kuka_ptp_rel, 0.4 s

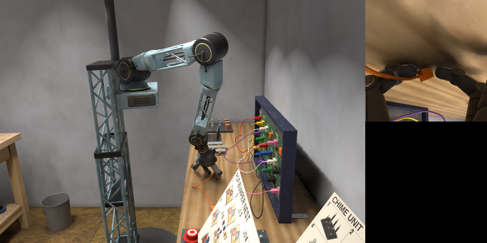R joints 47 74 13 130 -20 -28 -144, 444 -120 14, 30 23 -93, -50 87 6, 30, tips 0 -27 158, 30 123 159, 0 25 160, -30 125 157. Torso joints 810. Base. Camera 187 -1568 753, 7 96 -28, 100 -9 -5

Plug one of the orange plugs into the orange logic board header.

PTP_REL {A1 5.58, A2 -1.25, A3 3.40, A4 -4.49, A5 -19.86, A6 14.53, A7 -3.28}
